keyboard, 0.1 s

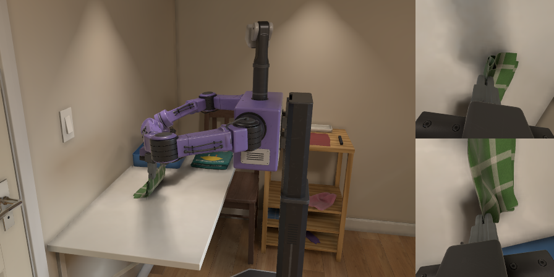R -207 649 1643, -4 100 2, -98 -5 21, 2. L -239 648 1499, -4 100 1, -98 -5 21, 2. Base. Camera 1526, 0 31 95, 100 0 0

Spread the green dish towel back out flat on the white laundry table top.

R> a8 r9 w2 x2 L> a8 r10 w2 x2
